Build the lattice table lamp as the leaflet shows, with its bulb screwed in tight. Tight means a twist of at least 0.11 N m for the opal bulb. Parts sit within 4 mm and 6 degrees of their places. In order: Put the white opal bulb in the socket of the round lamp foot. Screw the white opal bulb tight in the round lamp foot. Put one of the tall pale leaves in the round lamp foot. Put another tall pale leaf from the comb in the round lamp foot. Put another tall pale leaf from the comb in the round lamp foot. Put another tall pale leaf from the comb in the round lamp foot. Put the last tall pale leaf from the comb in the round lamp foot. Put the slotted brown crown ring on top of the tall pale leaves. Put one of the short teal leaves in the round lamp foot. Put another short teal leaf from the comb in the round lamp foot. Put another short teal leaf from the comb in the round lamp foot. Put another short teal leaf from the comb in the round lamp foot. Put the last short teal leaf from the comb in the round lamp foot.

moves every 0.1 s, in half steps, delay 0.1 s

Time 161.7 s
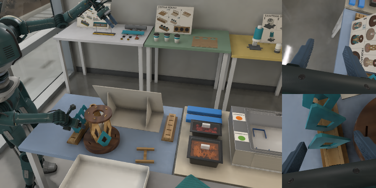C534 R396739532515579560597500475093e317677481 L450631660563576485478499402058e353629683

R501498498500502500460
R501500498500502500460
R500500500500500500460
R500500500
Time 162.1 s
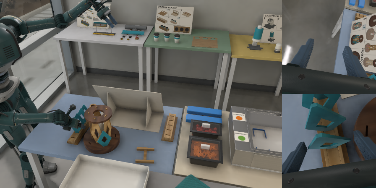C534 R396740532516579559597500474093e317677480 L450631660563576485478499402058e353629683

hold
hold
R500500500500500500460
R500500500500500500490
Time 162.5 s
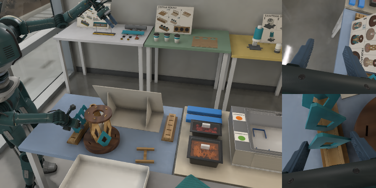C534 R396740532516579560597500474079e317677480 L450631660563576485478499402058e353629683

R500500500500500500490
R500500500500500500490
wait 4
R500476500
R501452498
R506452492500504500500
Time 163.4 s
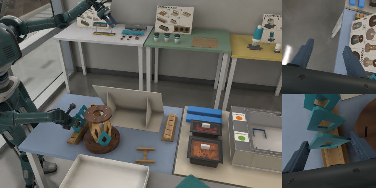C534 R396738532516579560597500474079e317677480 L450631660563576485478499402058e353629683

R509466484500510500500
R517478468501518498500
R526486452501526498500e485494490
R532494444503534500500
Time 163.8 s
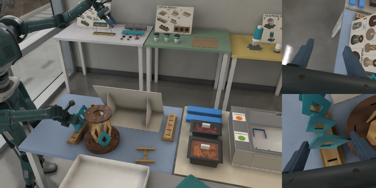C534 R399730528521579558594500467079e316673476 L450631660563576485478499402058e353629683

R537500438503538500500
R541504436501538498500
R546506442501536498500
R554508458501534498500
